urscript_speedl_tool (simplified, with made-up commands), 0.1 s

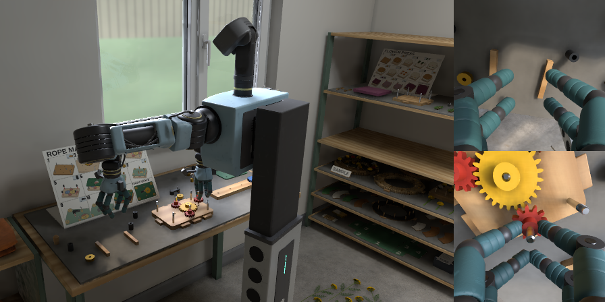R -69 749 1511, 0 100 1, -30 -1 95, 12, tips 18 -13 130, 19 15 131, -19 5 128, -19 -5 128. L -366 693 1253, 0 100 0, 61 0 80, 33, tips 19 25 131, 19 -25 131, -19 -25 131, -19 25 131. Base. Camera 820, 1 34 94, 100 -4 0

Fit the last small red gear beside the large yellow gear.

right: speedl(in_tool([-0.009, 0.000, 0.025, 0.00, 0.00, 0.00]), a=5)
right: rq_move(255)
right: set_thumb([0.000, 0.000, 0.000])
right: set_index([0.000, 0.000, 0.000])
right: set_middle([0.000, 0.000, 0.000])
right: set_ring([0.000, 0.000, 0.000])
left: speedl(in_tool([0.000, 0.000, 0.000, 0.00, 0.00, 0.00]), a=5)
left: rq_move(178)
left: set_thumb([0.000, 0.000, 0.000])
left: set_index([0.000, 0.000, 0.000])
left: set_middle([0.000, 0.000, 0.000])
left: set_ring([0.000, 0.000, 0.000])
set_base([0.000, 0.000, 0.00])
